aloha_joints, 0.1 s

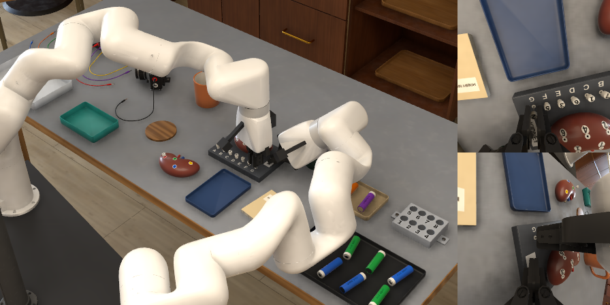R joints 150 -78 -105 72 -26 77 -158, 623 -88 43, -37 63 -68, 4 75 66, 0. L joints 44 40 -9 79 7 61 -152, 572 -60 59, 0 -1 -100, 8 100 -1, 9. Camera -399 -1216 1332, 47 61 -64, 78 -63 -3
[0.761, 0.698, -0.161, 1.371, 0.128, 1.071, -2.645, 0.10, 2.610, -1.368, -1.830, 1.253, -0.460, 1.351, -2.755, 0.00]

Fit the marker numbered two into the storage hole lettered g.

[0.761, 0.699, -0.160, 1.374, 0.130, 1.067, -2.646, 0.00, 2.619, -1.377, -1.851, 1.252, -0.471, 1.346, -2.753, 0.01]
